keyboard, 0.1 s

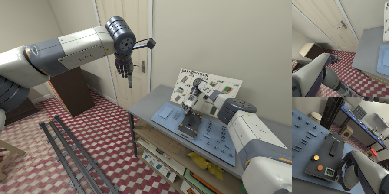R 313 516 520, 0 100 0, -72 0 -69, 2, tips 18 34 105, 18 59 108, 6 44 71, -10 40 63, -21 39 57. L -83 215 446, 0 100 0, 23 0 -97, 96, tips 15 12 123, 21 -106 124, 4 -106 125, -13 -107 122, -28 -104 102. Base. Camera 556, 0 58 81, 100 0 0

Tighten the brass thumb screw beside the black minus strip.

R> e6 x2 thumb 0 1 1 middle 0 0 -1 little 0 1 -1
